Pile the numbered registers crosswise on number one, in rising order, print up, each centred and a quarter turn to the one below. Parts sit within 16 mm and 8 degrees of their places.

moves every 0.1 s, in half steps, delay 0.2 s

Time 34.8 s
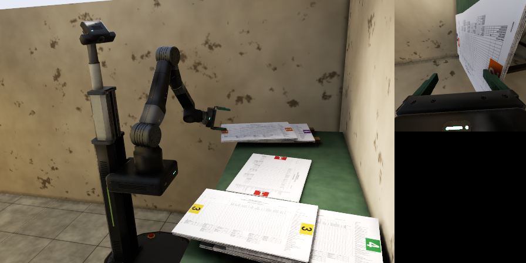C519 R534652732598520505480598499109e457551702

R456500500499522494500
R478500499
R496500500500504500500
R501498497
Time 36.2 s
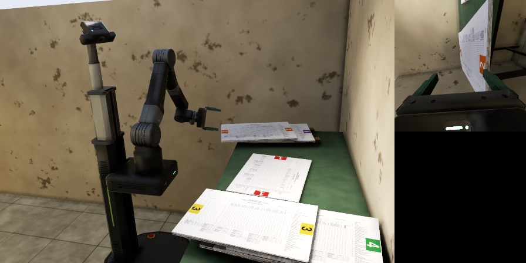C519 R524652733598516489484599501109e452554708

R509548490499494492500
R526536491500496496500
R552520490501498497500
R575506491
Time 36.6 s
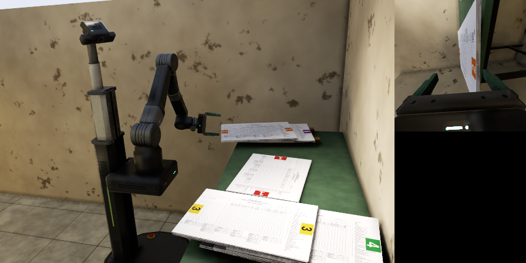C519 R526661731599511493489599500109e455561716

R580500493
R574498494
R559498494
R543498494
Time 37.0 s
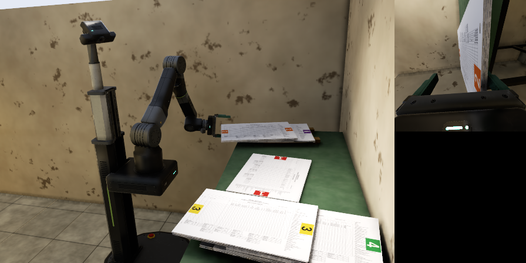C519 R541662730599510493490599501109e465565715

R523500497
hold
R502498499
hold
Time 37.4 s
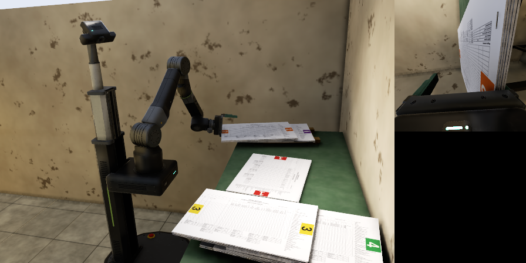C519 R549662729599511494489599501109e471566713

R501498497500500500460
R501498497500500500460
R501498497499500498460
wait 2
R499498498500500500460
R499496498500500500460
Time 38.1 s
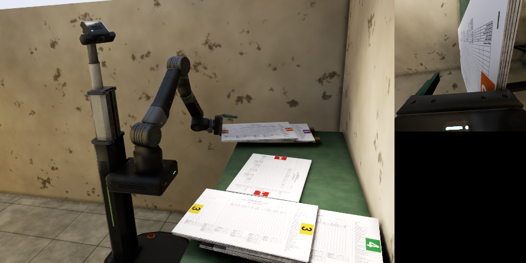C519 R549662729599511494489599500091e471566713

R499496498500500500460
R499498498501500502460
hold
R499496498501500502460
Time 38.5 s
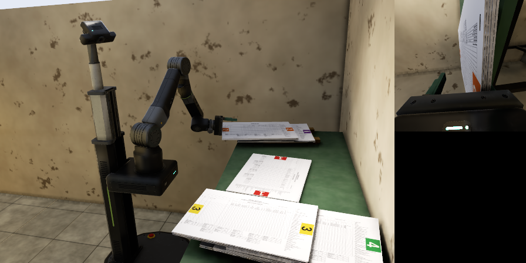C519 R549663729599510494490600500065e471566714

R499496498500500500467
R499498498
hold
hold
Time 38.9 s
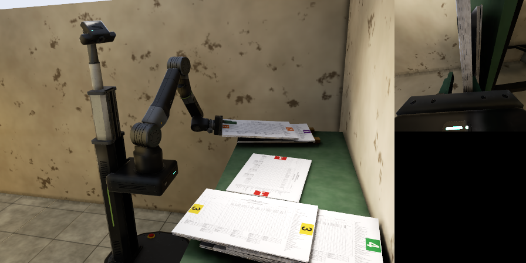C519 R549662729599510494490600500024e471566713

hold
R499494498
R499478498500500500500
R499456498
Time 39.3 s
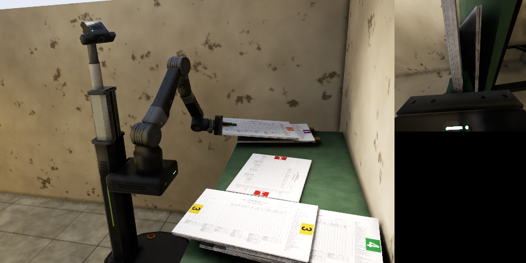C519 R549663729599511494489599501010e471566713

R499436498499500498500
R499424498
R499426498500500485500
R499442498
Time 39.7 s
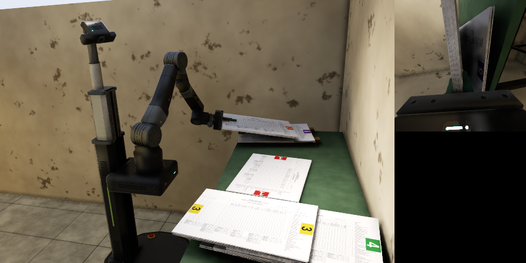C519 R549654729598517494483599500010e467558706

R500466500500500489500
R500484500
hold
hold
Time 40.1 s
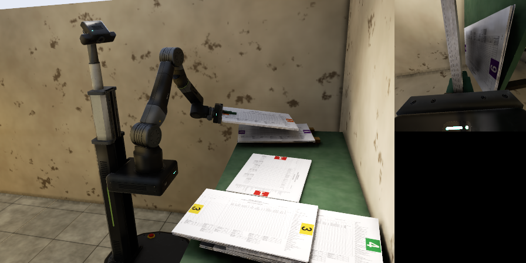C519 R549645729599516494484599501010e463552699

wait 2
R497490497
hold
R497490497501500487500
hold
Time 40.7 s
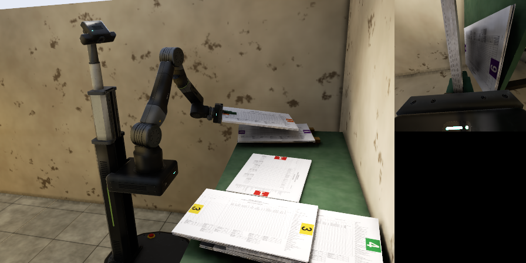C519 R549645729599516494484599501010e463552699

hold
hold
R500490474500504489500
R498488444499506487500
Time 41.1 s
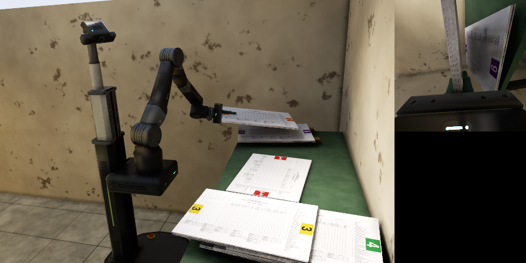C519 R549645729599514494486599501010e463552700

R497486414498510490500
R497484399499510492500
R497482388499512494500
R496482386500512491500
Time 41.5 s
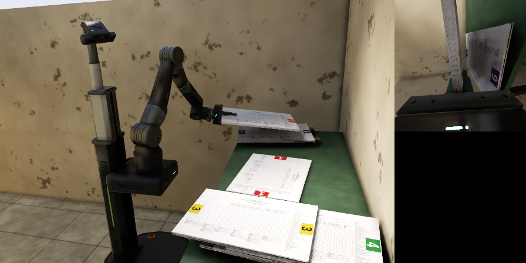C519 R549644719599514491486599501010e463550696

R496484386499512492500
R497484388499512492500
R498484385499512494500
R498482385499512492500
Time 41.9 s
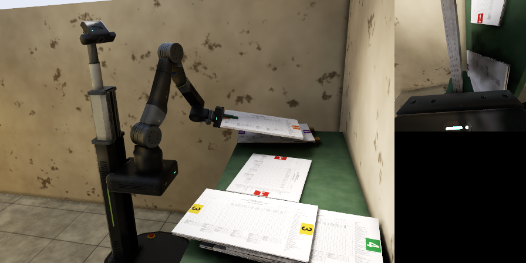C519 R548642695597516483484599503010e463545684

R496482386499512492500
R497482388499512492500
R499482387499512492500
R498482385497514493500
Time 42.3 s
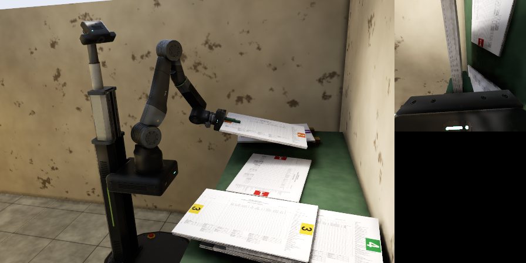C519 R548640670595519476482598505010e462540672

R498482385497514493500
R499482387499512492500
R499482387499512492500
R498484390497512493500
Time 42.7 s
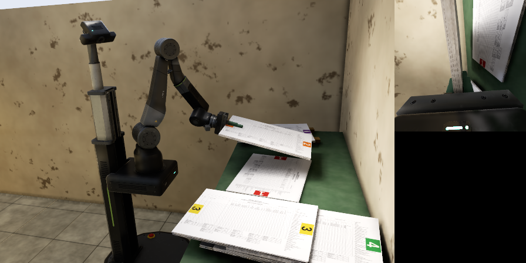C519 R548638642592522468480598508010e460537658

R499494402496512491500
R499510422496510491500
R501540452
R501564478
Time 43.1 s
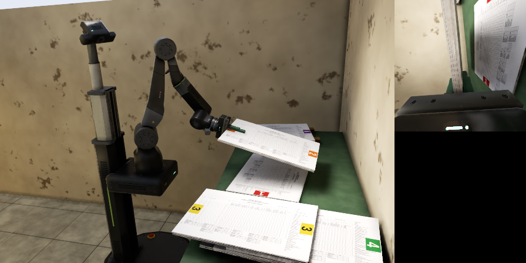C519 R548638622590523462479597510010e461537652

R502580495497502493500
R500580500
R498562501
R498542501
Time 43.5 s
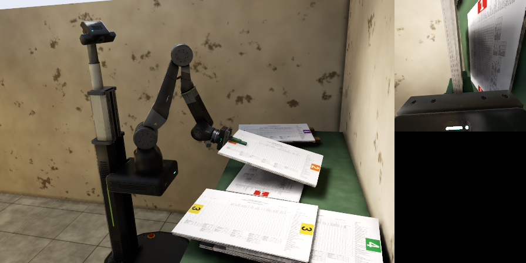C519 R548652615589523460480597511010e482546651

R497516499
R497502499
hold
hold
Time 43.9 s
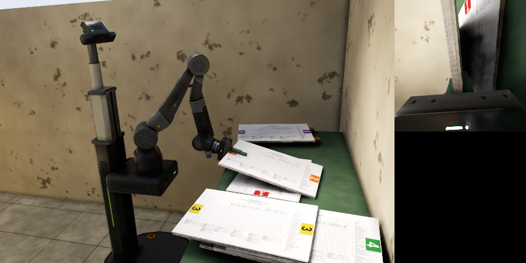C519 R548663615589522459480598510010e498557654

hold
hold
R500492500
R500492500498500496500
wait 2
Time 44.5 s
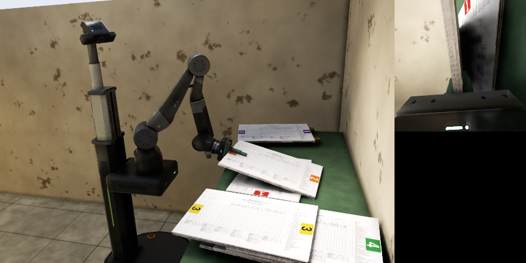C519 R548663615589522459480598510010e497557654

hold
R500496500500500500540
R500496500500500500540
R497500499499500498540
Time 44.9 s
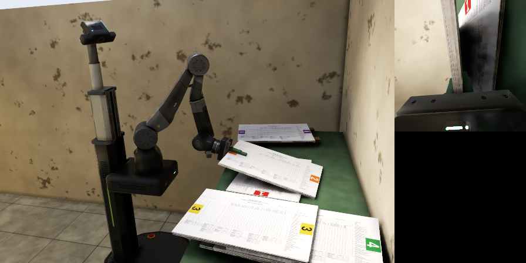C519 R548663615588523459480597510010e497557653

R497500499499500498540
R498496501500500500540
R498496501500500500540
R497496499501500502540
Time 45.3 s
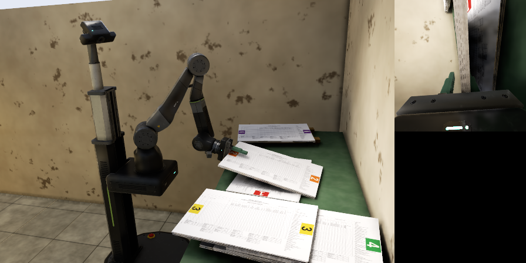C519 R548663615588522459480598509038e497557653

R497498499501500502540
R496498500500500500540
R496498502501500502540
R496498502501500502527
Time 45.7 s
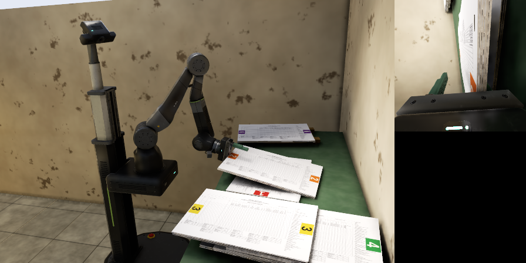C519 R548662615589522459480598509072e497557653

hold
R496498500
hold
R494498496502504505500
R494500492505510511500
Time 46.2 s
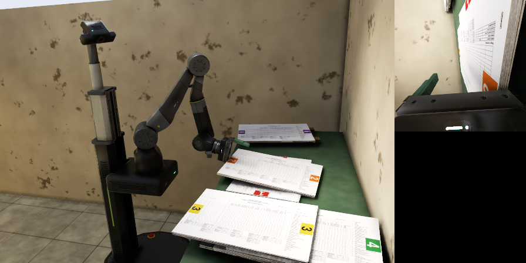C519 R548663616589522459480598509110e497557654

R493502488509516516500
R491506484511520521500
R488506483514524522500
R488506483516524521500
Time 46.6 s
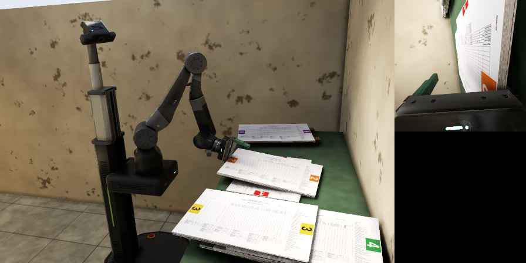C519 R548663614584528454475596514110e493554653

R488506483517524523500
R488504483519524522500
R492504486517522519500
R494504487515518513500
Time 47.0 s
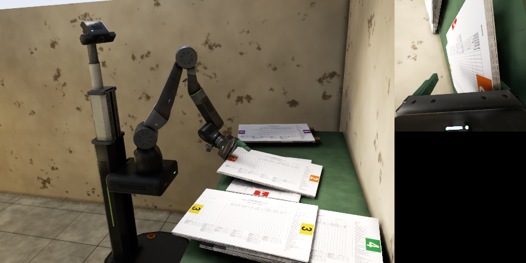C519 R546665610569546444464589529110e483547650

R494502492510512509500
hold
R486502504
R470508511
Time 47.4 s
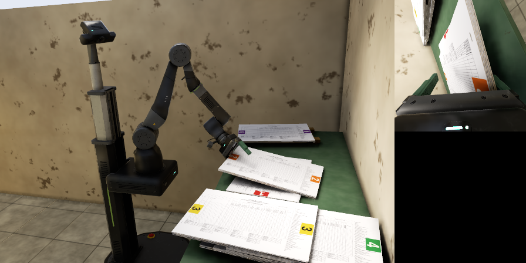C519 R545666608556558441460582542110e477544646

R458512518
R452510521
R451506522
R451502522
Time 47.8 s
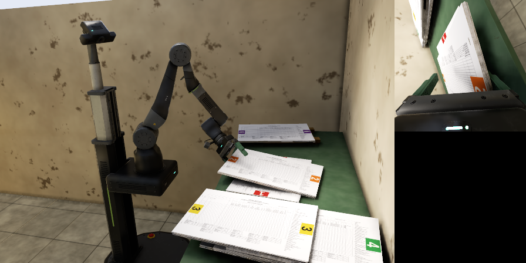C519 R540668610556558441460582542110e478544647

R454490520
R462474517
R473458512
R480448509
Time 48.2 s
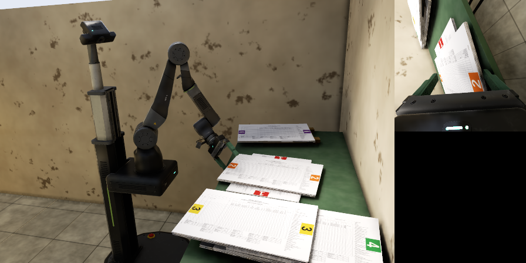C519 R530668614556558441460581542110e474542651

R488456503
R494478501
hold
hold
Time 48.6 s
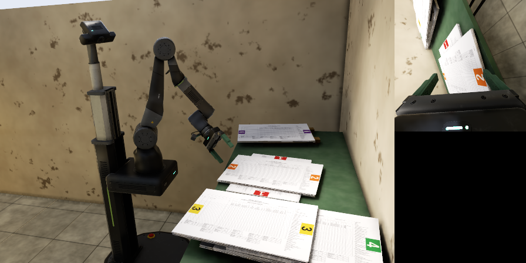C519 R525659617556558441460581543110e459536649

hold
hold
hold
R500502500
R500504500
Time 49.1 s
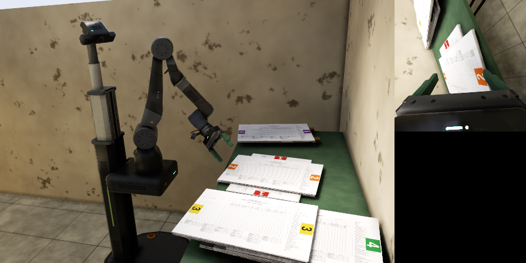C519 R525658617556559441460581543110e458536649

hold
hold
hold
R497470499
R498442496
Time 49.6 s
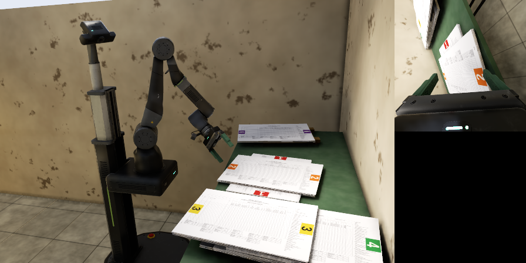C519 R525659617555559441460581543110e459536649

R494436481499498498500
R492448462497496497500
R490468432493494494500
R487488410492490492500
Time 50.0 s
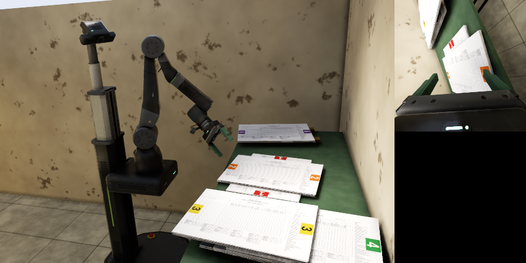C519 R525649615556558441460581542110e445533647

R484496398492488491500
R479496396491490489500
R473498403492490491500
R470496411490490491500
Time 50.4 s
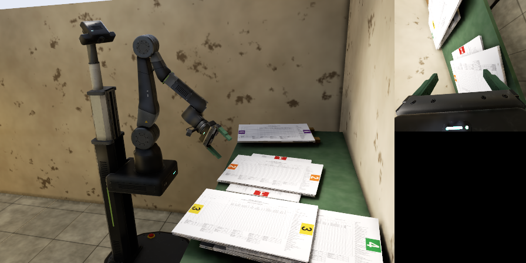C519 R522645597563552442462586535110e440532644

R463496416492492491500
R458498418493492490500
R453498418491490489500
R452498414491490489500
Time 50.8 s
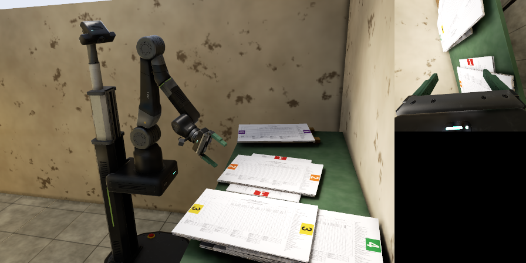C519 R515644577570544444465590527110e447534638

R451498412493490488500
R448498411494488487500
R448498411494488487500
R449498413493490488500
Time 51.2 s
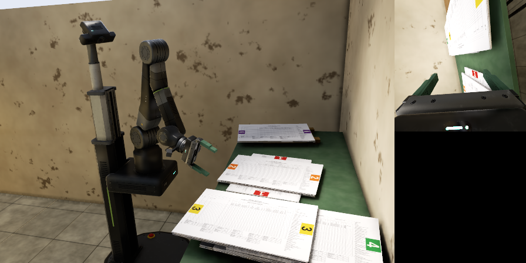C519 R505643558578535448470594519110e451537621

R449498413493490490500
R449498413493490490500
R447498414493490488500
R450498415494490487500
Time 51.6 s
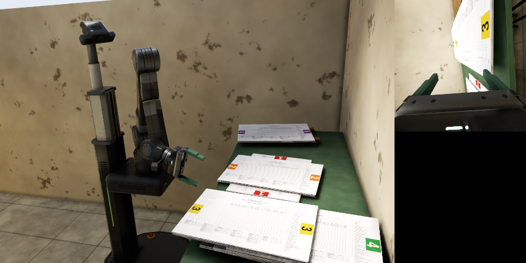C519 R494643538585526454477597513110e444544600

R458506429496492491500
R471522454498494495500
R486526478
R495514493497500499500
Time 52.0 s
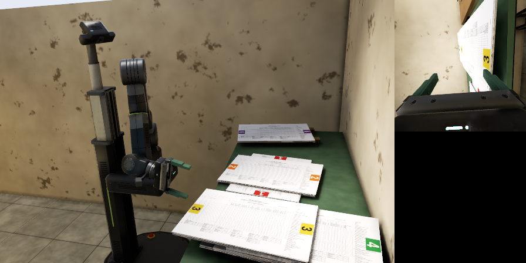C519 R483644520590517459484598508110e433552583

hold
R501498502500500500500
hold
hold
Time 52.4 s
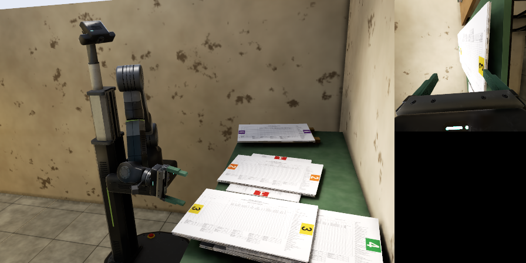C519 R481647517590516460486599506110e432556578

R501524502498500496500
R503546501497500493500
R515548494497500493500
R531534486
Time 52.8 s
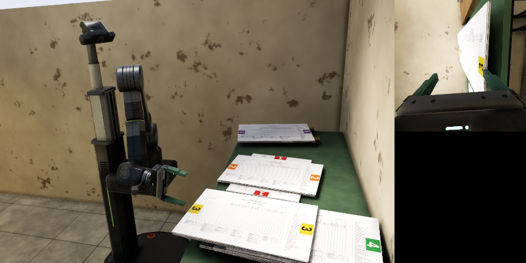C519 R481649517591515460487599506110e432558576

R552518479499500498500
R569506472
R573500472
R567498473
